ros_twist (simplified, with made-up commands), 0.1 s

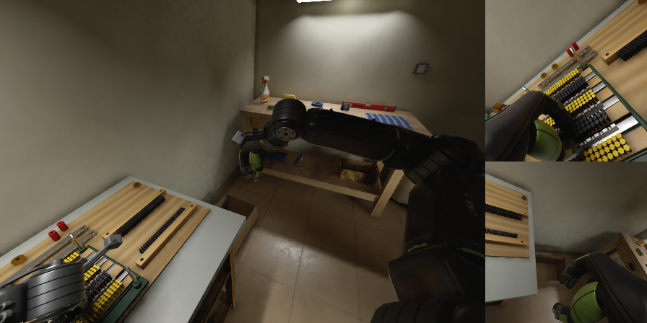R 467 -286 261, -1 0 -100, 100 0 -1, 30, tips 15 24 124, 24 69 125, 6 69 125, -10 40 66, -21 39 59. L 463 195 75, 5 4 -100, -79 -61 -6, 16, tips 15 -30 124, 24 -61 126, 6 -61 125, -10 -42 56, -22 -42 51. Base. Camera 101 -46 588, 73 -42 -54, -50 -87 0

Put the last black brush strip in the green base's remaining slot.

right_twist: {linear: {x: 0.000, y: 0.000, z: 0.000}, angular: {x: 0.00, y: 0.00, z: 0.00}}
right_gripper: {position: 0.030}
right_thumb: {thumb_x: 0.000, thumb_y: 0.000, thumb_z: 0.000}
right_index: {index_x: 0.000, index_y: 0.000, index_z: 0.000}
right_middle: {middle_x: 0.000, middle_y: 0.000, middle_z: 0.000}
right_ring: {ring_x: 0.000, ring_y: 0.000, ring_z: 0.000}
right_little: {little_x: 0.000, little_y: 0.000, little_z: 0.000}
left_twist: {linear: {x: 0.012, y: 0.002, z: -0.005}, angular: {x: -0.04, y: 0.10, z: 0.00}}
left_gripper: {position: 0.001}
left_thumb: {thumb_x: 0.000, thumb_y: 0.000, thumb_z: 0.000}
left_index: {index_x: 0.000, index_y: 0.000, index_z: 0.000}
left_middle: {middle_x: 0.000, middle_y: 0.000, middle_z: 0.000}
left_ring: {ring_x: 0.000, ring_y: 0.000, ring_z: 0.000}
left_little: {little_x: 0.000, little_y: 0.000, little_z: 0.000}
cmd_vel: {linear: {x: 0.000, y: 0.000}, angular: {z: 0.00}}
